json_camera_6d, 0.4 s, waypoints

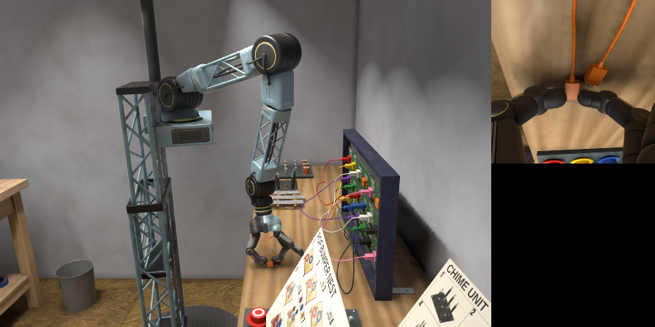R 88 353 1407, 13 99 5, 99 -13 -5, 12, tips 0 -20 158, 30 120 161, 0 15 159, -30 129 153. Base. Camera 753, -5 -96 -28
{"arm": {"position": [0.088, 0.353, 1.407], "rotation": [0.045, -0.052, 0.998, 0.990, -0.129, -0.051], "gripper": 0.012, "thumb": [0.000, -0.020, 0.158], "index": [0.030, 0.120, 0.161], "middle": [0.000, 0.015, 0.159], "ring": [-0.030, 0.129, 0.153]}, "base": [0.000, 0.000, 0.000]}

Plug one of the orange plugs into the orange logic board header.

{"arm": {"position": [0.087, 0.354, 1.405], "rotation": [0.043, -0.052, 0.998, 0.990, -0.129, -0.049], "gripper": 0.000, "thumb": [0.000, -0.012, 0.152], "index": [0.030, 0.124, 0.158], "middle": [0.000, 0.002, 0.151], "ring": [-0.030, 0.129, 0.152]}, "base": [0.000, 0.000, 0.000]}
